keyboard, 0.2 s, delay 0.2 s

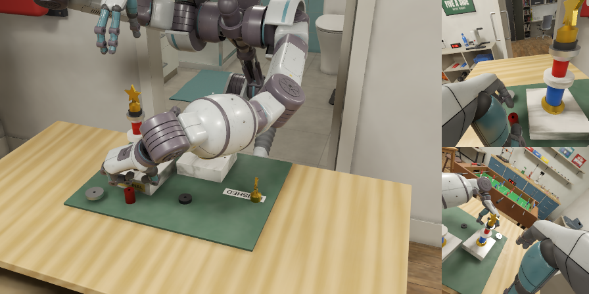R -275 390 1260, 0 100 0, -36 0 -93, 119, tips 21 -14 152, 30 130 154, 6 130 155. L -223 652 946, 4 91 40, 99 0 -12, 23, tips 24 -28 134, 25 -88 135, 9 -54 93. Camera 1558, -1 51 86, 100 1 0

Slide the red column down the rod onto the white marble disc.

L> a3 f16 x6 thumb 0 -6 0 index 0 5 -1
